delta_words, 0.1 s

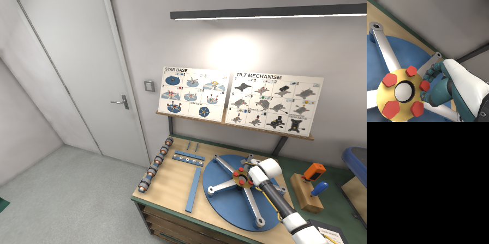R 400 696 450, -1 100 0, 34 1 94, 30, tips 15 25 124, 23 69 126, 7 70 126, -10 40 66, -21 39 60. Base. Head -13 35. Camera 817, 0 58 82, 100 0 0

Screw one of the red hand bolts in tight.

R down 7 ccw 10 close 1t500500500i500500500m500500500r500500500l500500500 B500500500
